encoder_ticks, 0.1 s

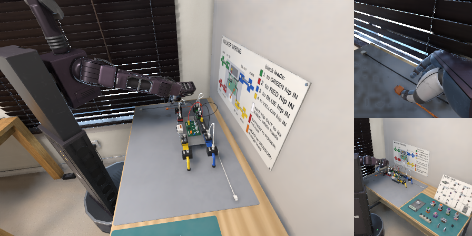R joints 59 36 -76 39 130 -77 -57, 503 -195 51, -49 35 -80, 58 82 0, 17, tips 12 19 105, 13 60 105, 6 36 62, -9 34 55, -18 32 50. Torso joints 655. Base. Camera -259 -829 646, 64 49 -60, 56 -82 -8
2714,2460,1188,2497,3524,1177,1404,17,12,19,105,13,60,105,6,36,62,-9,34,55,-18,32,50,655,0,0,2048

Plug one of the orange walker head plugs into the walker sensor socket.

2723,2477,1183,2532,3525,1183,1426,16,12,19,105,13,60,105,6,36,62,-9,34,55,-18,33,50,631,0,0,2048
